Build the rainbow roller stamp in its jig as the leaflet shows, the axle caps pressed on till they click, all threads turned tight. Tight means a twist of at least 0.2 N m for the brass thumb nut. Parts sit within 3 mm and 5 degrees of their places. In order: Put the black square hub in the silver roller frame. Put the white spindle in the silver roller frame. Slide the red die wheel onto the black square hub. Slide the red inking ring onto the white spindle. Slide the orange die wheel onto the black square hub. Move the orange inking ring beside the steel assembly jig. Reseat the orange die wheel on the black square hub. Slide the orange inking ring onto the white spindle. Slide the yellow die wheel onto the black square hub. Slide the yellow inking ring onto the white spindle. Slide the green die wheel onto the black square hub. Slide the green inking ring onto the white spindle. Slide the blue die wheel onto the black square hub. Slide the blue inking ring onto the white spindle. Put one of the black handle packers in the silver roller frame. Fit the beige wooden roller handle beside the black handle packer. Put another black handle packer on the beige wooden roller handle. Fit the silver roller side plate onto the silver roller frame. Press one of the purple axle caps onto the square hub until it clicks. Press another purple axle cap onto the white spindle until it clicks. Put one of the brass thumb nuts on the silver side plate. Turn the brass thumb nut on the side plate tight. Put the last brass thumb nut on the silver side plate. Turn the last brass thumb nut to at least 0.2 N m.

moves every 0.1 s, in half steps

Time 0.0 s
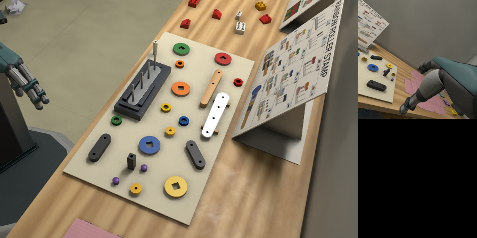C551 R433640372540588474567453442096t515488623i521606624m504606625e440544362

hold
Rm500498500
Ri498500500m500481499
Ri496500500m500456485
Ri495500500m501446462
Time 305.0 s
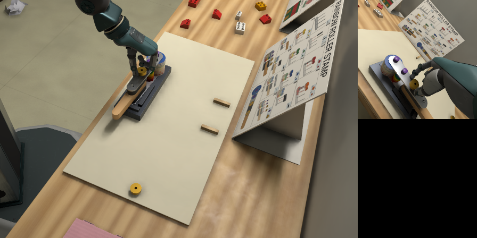C551 R488663423500600500599500488003t500533624i530559624m507544570e476523421

Rt510512499i494489497
Rt511508500i495492498
hold
Rt511508499i494493497
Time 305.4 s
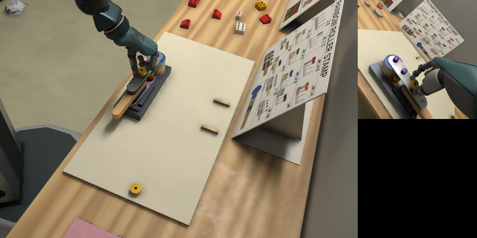C551 R488663423500600500599500488004t503533625i528559625m507544570e476523421

Rt512508498i494493497
Rt512509497i493492496
Rt513510496i494492496
Rt512511496i494491496
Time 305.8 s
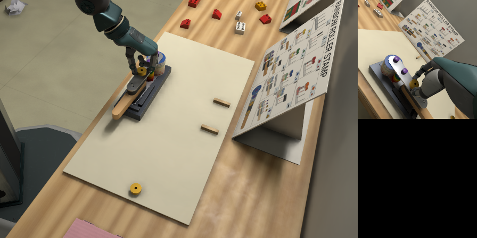C551 R488663423500600500599500488010t509529625i520563625m507544570e476523421

Rt512513497
Rt510514497i498489497
Rt504500499i498502500
Rt502497499i498504500
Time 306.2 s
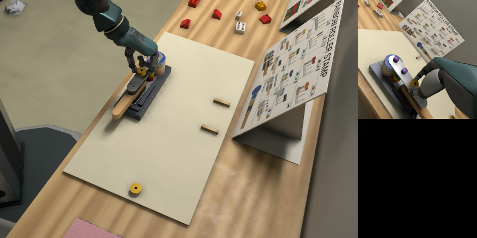C551 R488663423500600500599500488013t515527625i515565625m507544570e476523421

Rt501496500i499504500
Rt495498500i504502500
Rt488502500i511499500
Rt485506500i515495500
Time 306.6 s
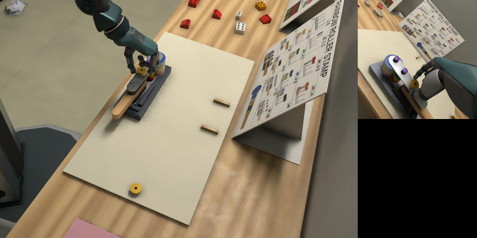C551 R488663423500600500599500488015t508525624i523567625m507544570e476523421

Rt487508500i512493500
Rt495509500i504492499
Rt504511499i497490498
Rt510512499i494488497
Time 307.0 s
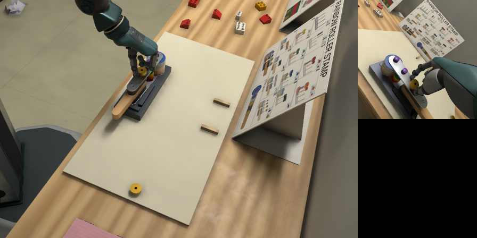C551 R488663423500600500599500488002t500534625i529558625m507544570e476523421

Rt511508500i495492498
Ri495492497
Rt510508499i494493497
Rt511508498i494493497
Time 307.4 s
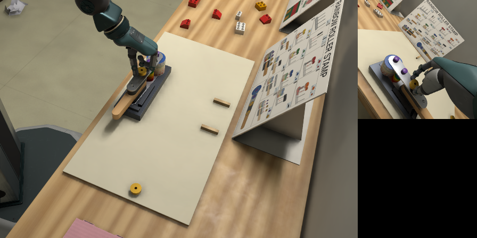C551 R488663423500600500599500488005t503532625i526560625m507544570e476523421

Rt512508497i493493496
Rt513510496i494492496
Rt512511496i494491496
Rt512512497i496490497
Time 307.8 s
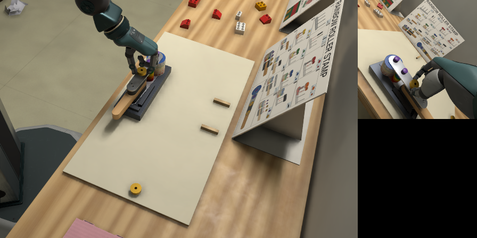C551 R488663423500600500599500488011t510528625i518564625m507544570e476523421

hold
Rt505501499i498501500
R500500500t503498499i499503500
Rt502497500i499504500
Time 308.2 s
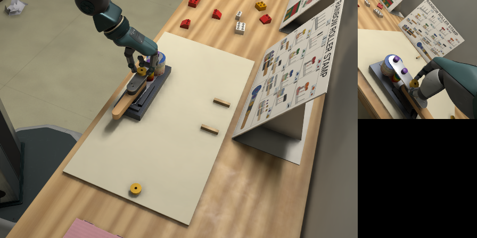C551 R488663423500600500599500488014t516526624i515566625m507544570e476524421

Rt498498500i501503500
Rt491500500i508501500
Rt485504500i513496500
Rt485507500i514493500
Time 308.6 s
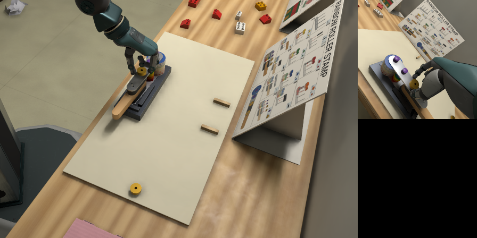C551 R488663423500600500599500488014t504526625i526566625m507544570e476523421

Rt492508500i508492500
Rt501510499i500491498
Rt508512499i494489497
Rt509512499i493489497
